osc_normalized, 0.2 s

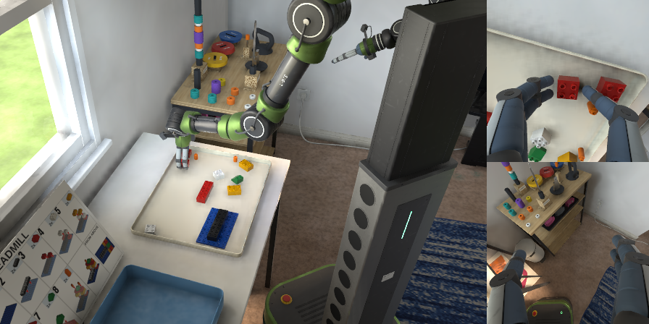R 512 -273 328, 72 1 -69, 1 -100 0, 126, tips 0 -75 146, 12 74 147, -12 74 147. L 521 424 27, -2 2 -100, 86 -51 -3, 43, tips 0 31 146, 12 -29 147, -12 -29 147. Base. Camera -812 876 1166, 69 -36 -63, -44 -90 4

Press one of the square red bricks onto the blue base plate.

[0.000, 0.000, 0.000, 0.000, 0.000, 0.000, -1.00, 0.000, 0.000, 0.000, 0.000, 0.000, 0.000, 0.000, 0.000, 0.000, 0.000, 0.000, 0.000, 0.000, 0.000, 0.000, 0.32, 0.000, 0.000, 0.000, 0.000, 0.000, 0.000, 0.000, 0.000, 0.000, 0.000, 0.000, 0.000]
